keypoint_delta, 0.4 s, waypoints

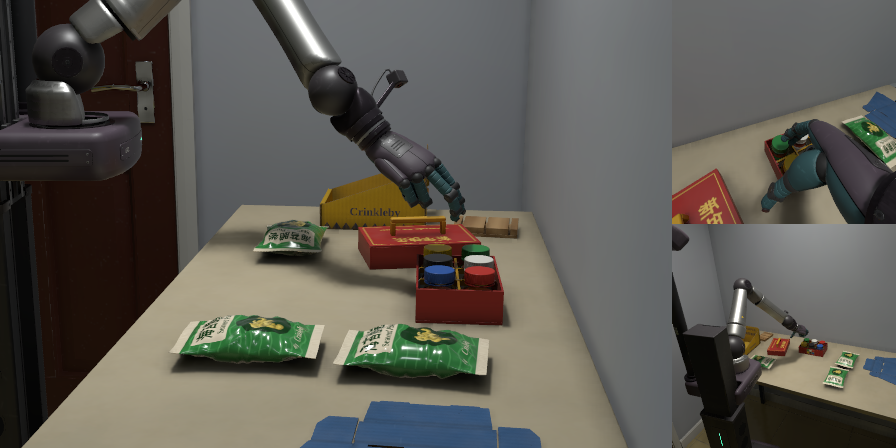R 153 330 1454, 37 88 29, 62 0 -79, 84, tips 15 -4 124, 24 94 126, 7 96 126, -10 40 66, -22 39 59. Base. Camera 458, 0 24 97, 100 0 0

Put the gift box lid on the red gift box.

R489500577543501466480501488t500509500i500482500m500481500r500500500l500500500 B500500500
